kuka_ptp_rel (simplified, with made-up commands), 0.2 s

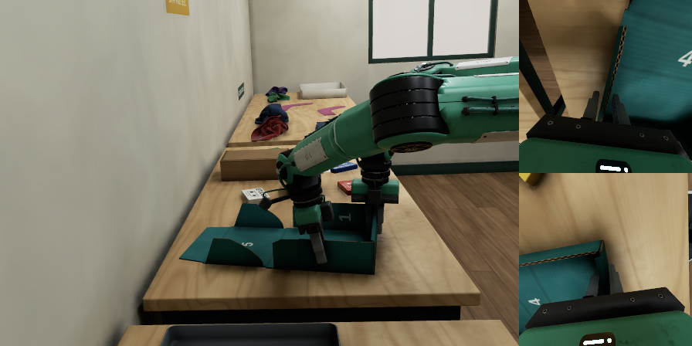R joints 85 25 -105 99 82 -73 161, 546 -64 832, 1 1 -100, -100 -9 -1, 13. L joints 92 23 -116 76 109 -73 53, 635 135 842, -21 -3 -98, 11 -99 1, 25. Torso joints 630. Base. Camera 402 1152 1316, 33 -91 -26, -94 -33 -5

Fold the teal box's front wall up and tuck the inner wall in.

R: PTP_REL {A1 0.03, A2 -0.01, A3 -0.16, A4 0.03, A5 -0.03, A6 0.16, A7 0.07}
R: GRIP(7.3)
L: PTP_REL {A1 0.15, A2 0.06, A3 0.02, A4 0.18, A5 0.02, A6 -0.06, A7 0.11}
SET_torso({t1 -1.2})
